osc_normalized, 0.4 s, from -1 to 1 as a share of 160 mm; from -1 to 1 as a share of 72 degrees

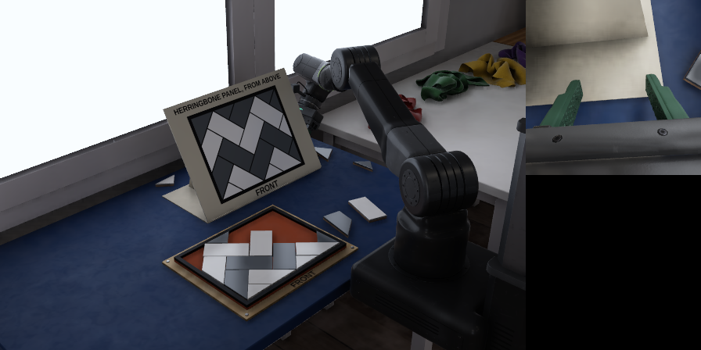R 712 -254 35, 1 67 -74, 100 -1 0, 70. Base. Camera -539 1053 903, 63 -61 -47, -70 -72 -1

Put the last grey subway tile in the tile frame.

[-0.001, 0.060, -0.092, 0.000, 0.000, 0.000, -0.28, 0.000, 0.000, 0.000]
